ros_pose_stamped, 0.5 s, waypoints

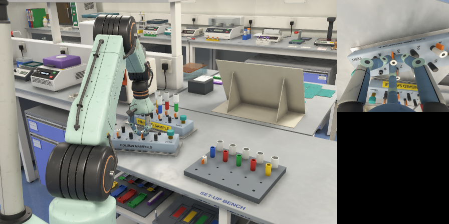R 486 280 83, 0 1 -100, 31 95 1, 8, tips 0 -12 145, 12 7 146, -10 5 145. Base. Camera -403 -520 635, 74 56 -37, 59 -81 -4
pose: {position: {x: 0.4861, y: 0.2798, z: 0.0828}, orientation: {x: -0.156, y: -0.988, z: -0.004, w: 0.001}}
gripper: {position: 0.0084}
thumb: {thumb_x: 0.0000, thumb_y: -0.0116, thumb_z: 0.1452}
index: {index_x: 0.0124, index_y: 0.0067, index_z: 0.1458}
middle: {middle_x: -0.0098, middle_y: 0.0050, middle_z: 0.1449}
base: {forward: 0.0000, left: 0.0000, turn_left: 0.000}

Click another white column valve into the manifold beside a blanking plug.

pose: {position: {x: 0.4862, y: 0.2798, z: 0.0837}, orientation: {x: -0.156, y: -0.988, z: -0.004, w: 0.000}}
gripper: {position: 0.0155}
thumb: {thumb_x: 0.0000, thumb_y: -0.0154, thumb_z: 0.1455}
index: {index_x: 0.0158, index_y: 0.0088, index_z: 0.1462}
middle: {middle_x: -0.0128, middle_y: 0.0069, middle_z: 0.1452}
